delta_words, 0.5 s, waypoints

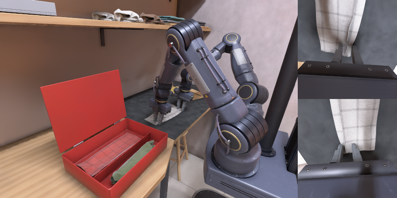R 214 455 975, -9 99 8, -74 -12 66, 23. L 60 455 804, -9 99 8, 74 12 -66, 24. Base. Camera 471, 1 38 93, 100 -2 0

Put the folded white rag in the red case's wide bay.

R left 6 down 1 away 5 tipaway 0 close 11 L left 7 down 1 away 6 tipaway 0 close 12 B500500500
